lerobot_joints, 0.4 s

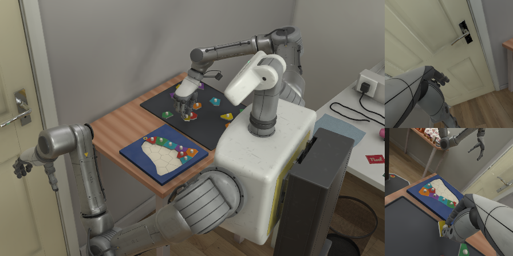R joints 43 84 -59 98 124 -55 -73, 535 -448 73, 0 -1 -100, 19 98 0, 1, tips 16 38 135, 17 63 136, 7 47 77, -11 44 68. L joints 37 12 -6 118 9 -115 20, 635 225 225, 0 0 -100, -100 0 0, 104, tips 9 10 133, 25 -112 135, 6 -113 135, -11 -113 131. Torso joints 740. Base. Camera -297 971 1341, 38 -68 -63, -86 -51 3
{"right_j1.pos": 42.9, "right_j2.pos": 84.0, "right_j3.pos": -58.8, "right_j4.pos": 97.6, "right_j5.pos": 123.9, "right_j6.pos": -54.7, "right_j7.pos": -72.6, "right_grip.pos": 1, "right_thumb_x.pos": 16.4, "right_thumb_y.pos": 37.7, "right_thumb_z.pos": 134.6, "right_index_x.pos": 17.0, "right_index_y.pos": 62.9, "right_index_z.pos": 135.6, "right_middle_x.pos": 6.8, "right_middle_y.pos": 47.3, "right_middle_z.pos": 76.9, "right_ring_x.pos": -10.7, "right_ring_y.pos": 43.5, "right_ring_z.pos": 68.1, "left_j1.pos": 37.3, "left_j2.pos": 11.7, "left_j3.pos": -5.7, "left_j4.pos": 117.6, "left_j5.pos": 8.8, "left_j6.pos": -115.4, "left_j7.pos": 20.0, "left_grip.pos": 100, "left_thumb_x.pos": 8.8, "left_thumb_y.pos": 9.9, "left_thumb_z.pos": 133.1, "left_index_x.pos": 24.9, "left_index_y.pos": -112.5, "left_index_z.pos": 134.8, "left_middle_x.pos": 6.5, "left_middle_y.pos": -112.5, "left_middle_z.pos": 135.3, "left_ring_x.pos": -11.4, "left_ring_y.pos": -113.1, "left_ring_z.pos": 131.3, "t1.pos": 739.7, "forward.pos": 0.0, "left.pos": 0.0, "turn_left.pos": 0.0}

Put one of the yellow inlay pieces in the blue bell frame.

{"right_j1.pos": 55.6, "right_j2.pos": 64.4, "right_j3.pos": -61.6, "right_j4.pos": 88.6, "right_j5.pos": 118.8, "right_j6.pos": -79.2, "right_j7.pos": -91.0, "right_grip.pos": 0, "right_thumb_x.pos": 16.9, "right_thumb_y.pos": 41.0, "right_thumb_z.pos": 134.7, "right_index_x.pos": 17.6, "right_index_y.pos": 60.5, "right_index_z.pos": 135.7, "right_middle_x.pos": 6.8, "right_middle_y.pos": 47.0, "right_middle_z.pos": 77.0, "right_ring_x.pos": -10.7, "right_ring_y.pos": 43.5, "right_ring_z.pos": 68.5, "left_j1.pos": 37.2, "left_j2.pos": 11.7, "left_j3.pos": -5.6, "left_j4.pos": 117.7, "left_j5.pos": 8.8, "left_j6.pos": -115.6, "left_j7.pos": 20.0, "left_grip.pos": 100, "left_thumb_x.pos": 8.8, "left_thumb_y.pos": 9.9, "left_thumb_z.pos": 133.1, "left_index_x.pos": 24.9, "left_index_y.pos": -112.5, "left_index_z.pos": 134.8, "left_middle_x.pos": 6.5, "left_middle_y.pos": -112.5, "left_middle_z.pos": 135.3, "left_ring_x.pos": -11.4, "left_ring_y.pos": -113.1, "left_ring_z.pos": 131.3, "t1.pos": 739.6, "forward.pos": 0.0, "left.pos": -0.1, "turn_left.pos": 0.0}
